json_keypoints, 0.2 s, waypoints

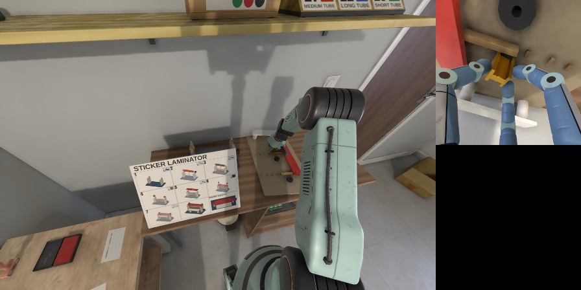R 556 -305 42, 32 -15 -94, 42 91 0, 27, tips 0 -34 147, 13 8 147, -13 7 147. Base. Camera 47 188 715, 67 -19 -72, -27 -96 0
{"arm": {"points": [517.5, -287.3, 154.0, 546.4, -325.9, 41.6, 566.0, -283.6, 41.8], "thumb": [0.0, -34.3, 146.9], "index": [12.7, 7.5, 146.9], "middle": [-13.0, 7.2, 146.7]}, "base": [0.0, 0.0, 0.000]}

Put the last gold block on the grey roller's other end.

{"arm": {"points": [518.0, -285.8, 154.3, 547.6, -322.6, 42.2, 564.8, -286.4, 42.0], "thumb": [0.0, -32.1, 145.4], "index": [6.3, 3.7, 143.5], "middle": [-7.1, 3.8, 143.3]}, "base": [0.6, 0.5, 0.000]}
